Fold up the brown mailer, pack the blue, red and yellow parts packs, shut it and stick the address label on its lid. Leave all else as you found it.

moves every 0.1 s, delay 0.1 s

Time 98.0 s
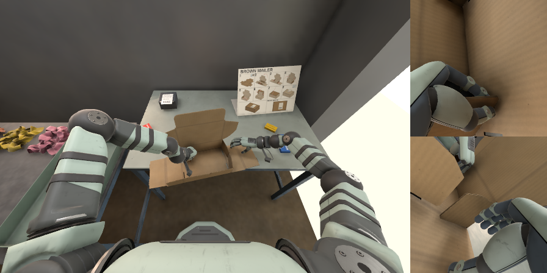C552 R549657354457590512414455524062t513502604i517576605m503576605r490577602e605600285 L482664342474596508435489425000t511471604i517460603m504461603r489462602e432561309 E500552

R479499485500505499500 Lt506470485i499511494m502508496
R477498488500505500500 Lm502508496
R474499490500505500500i501502500e499512492 Lr501505497
R473499494500505499500e495512496
R472499498500504499500i502504499m500501500e491511501 Li498512494m501506497r500504497
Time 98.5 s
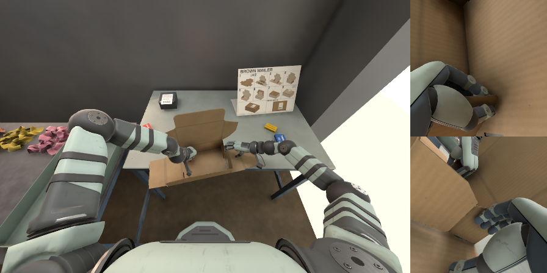C552 R539657349459590515416456531060t513502604i517573606m503575605r490577602e608605277 L481664342474596508435489425000t512471604i519461603m504461603r491463602e432561309 E500552

R473499504500504500500
R475499509500505500500i500501500m501504500
R481499509500504499500i499500500m500502500 Li499511495m498505498
R490499505
Ri500499500m500499500r500502500
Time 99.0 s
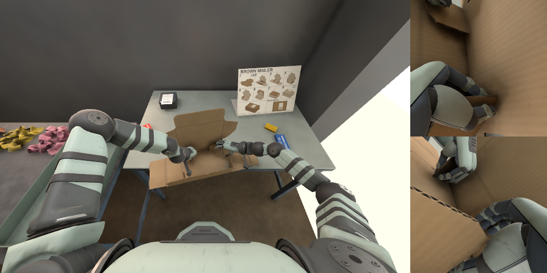C552 R527657351461590518418457538063t513502604i518577605m503577605r490575602e603609279 L482665342474596508435489425000t512471604i517461603m506461604r489463601e432561309 E500552

L499506497t506470485i499511494m499506497
Rr499503500
hold
Lm501507496
Rr499503500
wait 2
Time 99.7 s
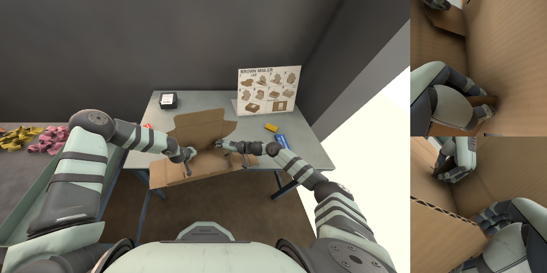C552 R527657351462591518418458538062t513502604i518577605m503576605r490576602e603609280 L482665342474596508435489425000t511471604i516461603m503461604r489463601e433561309 E500552

R507483492500498500500t500497500i500503500m500503500r499506499e513486498
R515467485500496500500t500493500i500506500m500507500r499510499
R522463488497500497500t500490499i500509500m500510500r500511499
R524469495494506495500t500490499m500511500r500512499
R522479501493511493500i500505500m500507500r501505500
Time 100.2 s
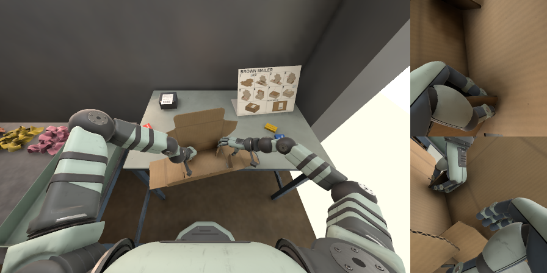C552 R533645347464592516417460539078t512494604i518585605m503584605r489588602e610602278 L482664342474596508435489425000t512471604i516461603m504461604r489463601e432561309 E500552

R518489504492513492500i500503499
R516494506492513492500i500502499r500498501
R516497506492513492500e501488506
R514499507492514492500e499489508
R513501508492514492500
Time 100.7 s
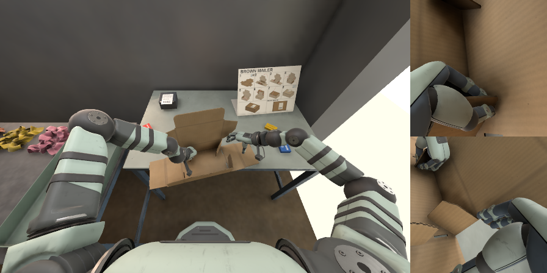C552 R544640350480598509425479562081t512489603i518585605m503589605r489590602e614594278 L482664342474596508435489425000t512471604i516461603m504461604r489463601e432561309 E500552

R512503509492513491500
R512504509492513491500
R510508511492513492500 Lt507469484i500510495r502504499
R508512513492513492500
R506517516492513491500
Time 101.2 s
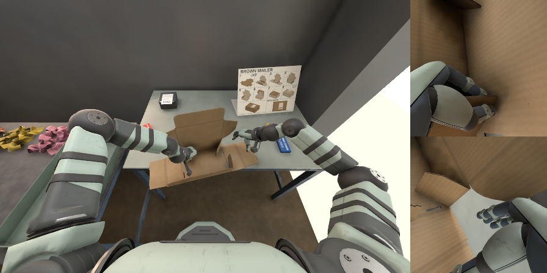C552 R551643355495600497441500581081t512489603i518585605m503589605r489590602e610590284 L482664342474596508435489425000t512471604i517461603m504461604r490463602e432561309 E500552

R505520517492513491500
R505523517492513491500
R504521516492512492500 Li498511494r500503498
R502513510495508495500
hold
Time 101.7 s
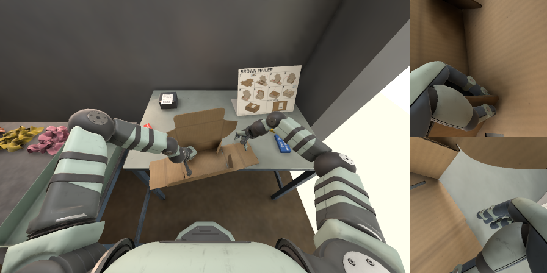C552 R555654363507598481463520591081t512489603i518585605m503589605r489590602e598590295 L482664342474596508435489425000t512471604i518461603m504462604r490463602e433561309 E500552

hold
hold
R499507500e496507500 L499504497
R499514500 L499503497
R499518498 L499502497
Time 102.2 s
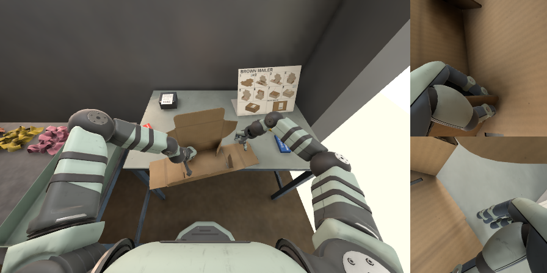C552 R555656363507598481464521591081t512489603i518585605m503589605r489590602e596591296 L482664342474596508435489425000t512471604i518461604m504461604r490463602e433561309 E500552

R500515496 L499500497
R501510491 L499499497
R502505486 L499498498t507470484r501505497
R504502483500503500500 L500498500500503500500
R505502483499506500500i500504498 L500499503500506500500
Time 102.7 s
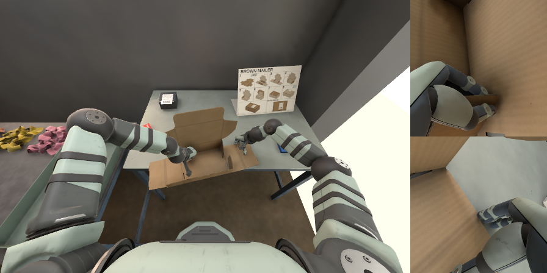C552 R556662359507598482464520591081t512489603i518586605m503591605r489590602e598594293 L482664341474596507435488425000t513470604i518460604m504461604r489462602e432560308 E500552

R505502484499507500500i500505498 L500500504500507500500
R504502484499507499500m500498501 L499501504500507500500i498514492m501508495
R504501483499508499500i500505498e507505492 L499501504500507500500
R504501482499508500500i500504499m500497501e506506492 L500501504500507500500
R504502483499507500500m500496501 L500501503500507500500
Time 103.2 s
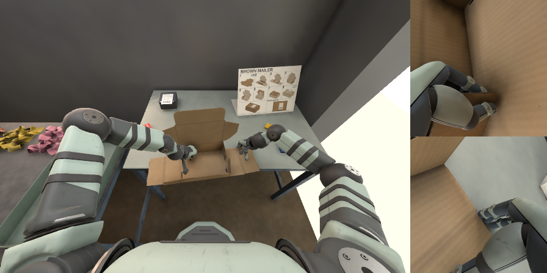C552 R558662352505598481477519595081t512489603i518589604m503591605r489590602e603595289 L482663343475596510426488434000t514469603i518459604m503462604r490465600e431559308 E500552

R503502483499507500500 L500501503500507500500t504471485r501502499
R502502483499508500500i500499500 L500501503500507500500
R502501484499507500500i500498501 L500501503500507500500
R502501489498504499500m500496501 L500501502
hold
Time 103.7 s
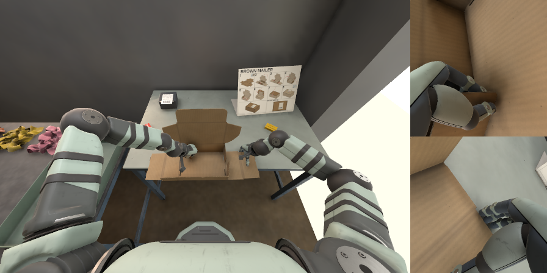C552 R559662344502598481488519597081t512489603i518591604m504590605r489590602e607596284 L483663345477596513418488444000t514469603i517458604m503462604r490465600e430559308 E500552

hold
Lt503472485i499516492m502508495r500501500
Rt500498499i500501499m499499499r500502499
R500498500t500495497i500506496m499504497r500506497 L499503500
R499494502t500491495i500510493m499509494r501507496 L499506500
R499491504t501489494i500513490m500512493r500511493 L499508499
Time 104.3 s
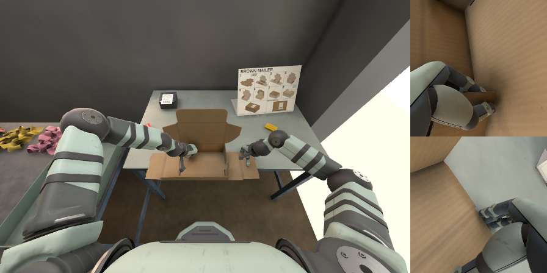C552 R559662344502598480489520597081t512487602i518590604m503590604r489592601e607596285 L483663345477596514418488445000t514469603i517458604m502462604r490465601e430559308 E500552

R499489503501500500500t499489493i500512491m500512493r500511492 L498509499500500500500
R499482495506500501500t498490493i500511492m501511493r500512491 L498509500
R500476486511500502500t500492493i500508494m501509493r500509492 Lt503472486i500515492m502506496
R499481476515499502500r500506495e525498470
R498490471518499502500t501497496m500503497e527502461
